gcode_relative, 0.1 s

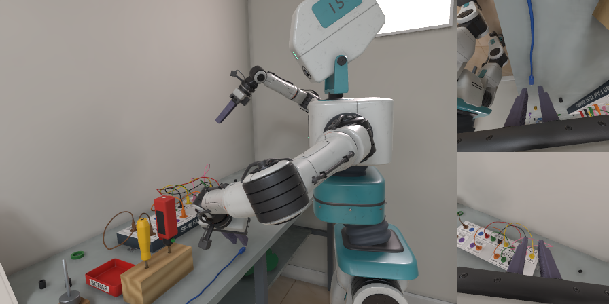R 545 -340 1234, 70 1 -71, 1 -100 0, 24. L 354 128 897, -9 -70 -71, 99 -12 0, 24. Base. Camera 115 989 1324, 28 -94 -17, -96 -28 -6

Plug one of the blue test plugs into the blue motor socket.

T1 G91 G1 X0.0 Y0.0 Z0.0 A0.0 B0.0 C0.0 S24.5
T2 G91 G1 X-0.3 Y-1.5 Z-8.4
